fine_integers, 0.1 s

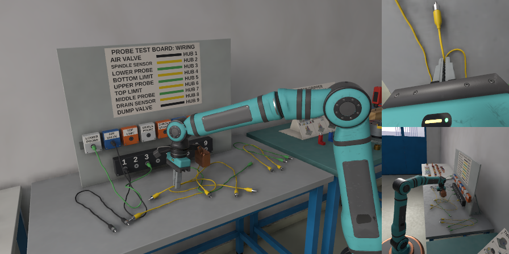R 696 222 34, 5 13 -99, 94 -35 0, 3. Base. Camera 12 948 582, 61 -74 -30, -78 -62 -5
69574,22201,3431,-25132,-17367,-1724,323,0,0,0

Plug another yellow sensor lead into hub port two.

69111,21107,2252,-25159,-17368,-1693,0,-3,0,0
